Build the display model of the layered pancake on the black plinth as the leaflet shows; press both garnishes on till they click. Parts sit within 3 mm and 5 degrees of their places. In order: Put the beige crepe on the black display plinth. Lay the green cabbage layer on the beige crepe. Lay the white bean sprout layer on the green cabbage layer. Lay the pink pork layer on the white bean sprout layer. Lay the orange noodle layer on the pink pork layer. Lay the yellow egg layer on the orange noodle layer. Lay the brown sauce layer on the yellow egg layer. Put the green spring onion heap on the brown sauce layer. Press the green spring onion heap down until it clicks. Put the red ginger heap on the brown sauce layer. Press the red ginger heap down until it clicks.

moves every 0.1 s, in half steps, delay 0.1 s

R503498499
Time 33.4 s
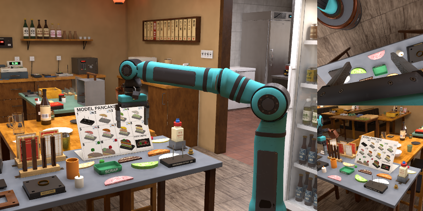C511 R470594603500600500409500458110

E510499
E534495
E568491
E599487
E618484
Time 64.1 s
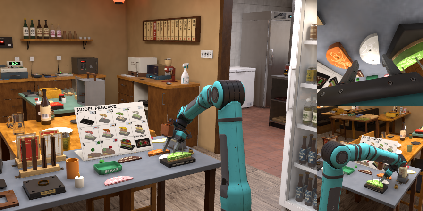C511 R511660708457582462566500425065

R489518488
hold
hold
hold
hold
R501498498500500500460
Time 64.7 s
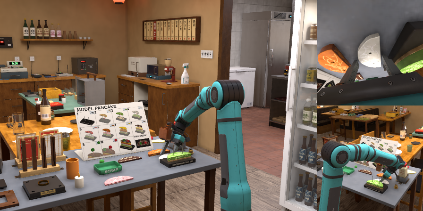C511 R509663707457582462566500425065

R501498498500500500460
R501498498500500500460
R500498500500500500490
R498486499500500500490
R498462499500502500490
R501428496500504500500
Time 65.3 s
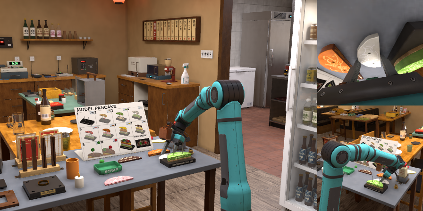C511 R509663707457582462566500425055

R502392494500510500500
R509374487500514500500
R517370477500516500500
R532388454500518500500
R549412429500518500500
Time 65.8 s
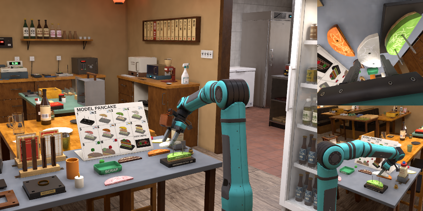C511 R511642705454582465560500420055

R561440413500518500500
R564460411500516500500
R554486425500512500500
R536510449500508500500
R519522472
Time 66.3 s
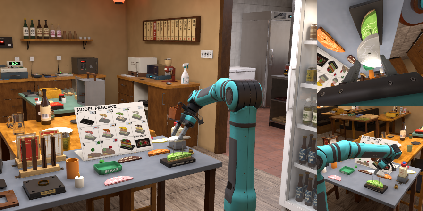C511 R522632690450582471551500414055

R508520486
hold
hold
R501498498
hold
hold
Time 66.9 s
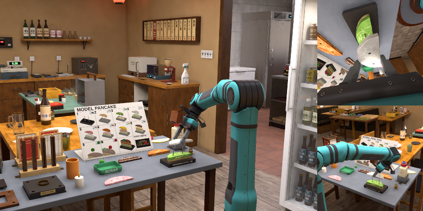C511 R523636688450582471550500413055

R494498499
R488500500
R488504500
R491506499
R497508498
R498510499
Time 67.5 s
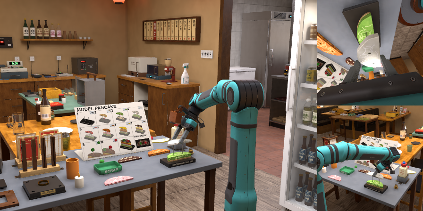C511 R522636688450582471550500413055

R501516498
R501524498
R501538498
R501548498
R501554498500498500500
